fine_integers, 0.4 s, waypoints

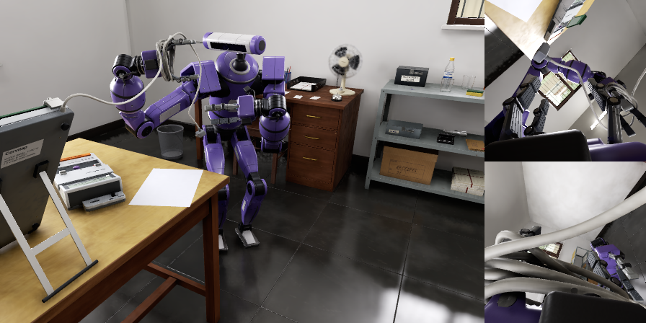R 581 -290 1215, 36 93 13, 12 9 -99, 101. L 536 -220 1015, -36 -93 -12, 79 -37 49, 90. Camera 1815 -474 1376, -88 26 -40, 28 96 1
58089,-29049,121523,-14394,2064,-3686,10117,53606,-22021,101531,17049,6020,-10431,8970

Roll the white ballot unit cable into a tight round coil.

58062,-29056,121558,-14427,2073,-3688,10376,53588,-22021,101540,17049,6019,-10430,8968
